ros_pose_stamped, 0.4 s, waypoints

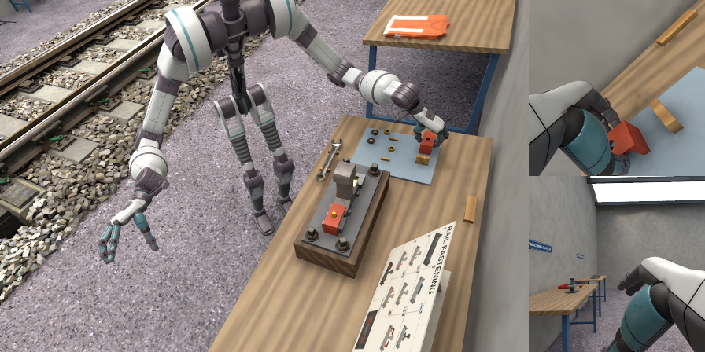R 613 -669 274, 77 -22 -60, 21 -79 57, 119, tips 21 -14 152, 30 130 154, 6 130 155. L 612 559 65, -10 15 -98, -83 -55 0, 42, tips 21 -26 153, 30 -89 154, 6 -89 154. Base. Camera 1362 -418 1112, -67 20 -71, 44 88 -17
right_pose: {position: {x: 0.6128, y: -0.6695, z: 0.2740}, orientation: {x: 0.865, y: 0.226, z: 0.385, w: 0.230}}
right_gripper: {position: 0.1190}
right_thumb: {thumb_x: 0.0214, thumb_y: -0.0136, thumb_z: 0.1519}
right_index: {index_x: 0.0299, index_y: 0.1296, index_z: 0.1536}
right_middle: {middle_x: 0.0058, middle_y: 0.1303, middle_z: 0.1545}
left_pose: {position: {x: 0.6121, y: 0.5590, z: 0.0650}, orientation: {x: -0.877, y: 0.472, z: 0.080, w: 0.042}}
left_gripper: {position: 0.0423}
left_thumb: {thumb_x: 0.0211, thumb_y: -0.0261, thumb_z: 0.1529}
left_index: {index_x: 0.0301, index_y: -0.0886, index_z: 0.1544}
left_middle: {middle_x: 0.0055, middle_y: -0.0889, middle_z: 0.1540}
base: {forward: 0.0000, left: 0.0000, turn_left: 0.000}

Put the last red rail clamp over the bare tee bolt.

right_pose: {position: {x: 0.6127, y: -0.6696, z: 0.2741}, orientation: {x: 0.865, y: 0.226, z: 0.385, w: 0.230}}
right_thumb: {thumb_x: 0.0212, thumb_y: -0.0135, thumb_z: 0.1519}
right_index: {index_x: 0.0300, index_y: 0.1295, index_z: 0.1536}
right_middle: {middle_x: 0.0057, middle_y: 0.1302, middle_z: 0.1545}
left_pose: {position: {x: 0.6120, y: 0.5591, z: 0.0789}, orientation: {x: -0.877, y: 0.472, z: 0.080, w: 0.043}}
left_gripper: {position: 0.0273}
left_thumb: {thumb_x: 0.0231, thumb_y: -0.0498, thumb_z: 0.1471}
left_index: {index_x: 0.0295, index_y: -0.0716, index_z: 0.1505}
left_middle: {middle_x: 0.0058, middle_y: -0.0792, middle_z: 0.1520}
